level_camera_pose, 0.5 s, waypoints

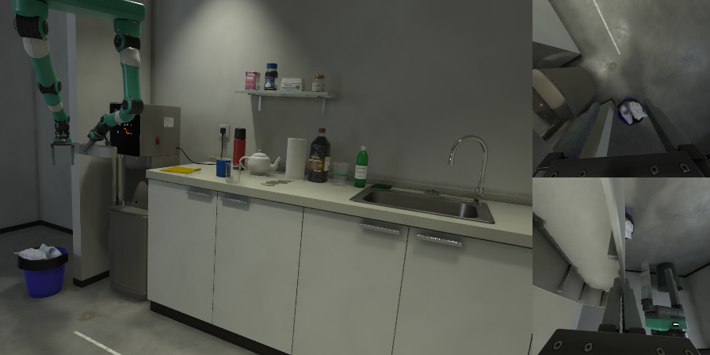R -1008 247 2019, -64 71 29, -42 -1 -91, 3. L -1104 320 1954, 0 100 0, -77 0 -64, 80. Base. Camera 1242, 1 17 99, 100 -6 0
R248562755436571529458499409003 L224580738500600500423500436080 B500500500

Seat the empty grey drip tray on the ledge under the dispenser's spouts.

R248565755436571529458500409000 L224583738
